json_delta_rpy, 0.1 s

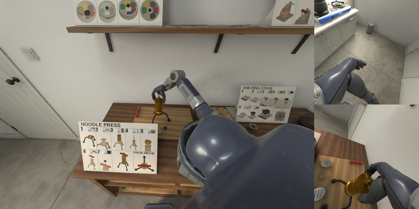R 490 -506 227, -1 -1 -100, 99 14 -1, 63, tips 15 7 125, 24 86 126, 6 86 125, -10 41 63, -22 40 56. L 366 458 433, 61 -37 -70, -10 -91 40, 96, tips 15 12 123, 21 -106 124, 4 -106 125, -13 -107 122, -28 -104 102. Base. Head -47 40. Camera 90 -62 689, 52 -56 -64, -73 -69 0

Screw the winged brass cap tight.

{"right": {"position": {"x": 1.0, "y": -0.2, "z": -0.4}, "rotation": {"roll": 0.1, "pitch": 0.0, "yaw": 10.7}, "grip": 0.65, "little": {"little_x": 0.0, "little_y": -0.2, "little_z": 1.0}}}
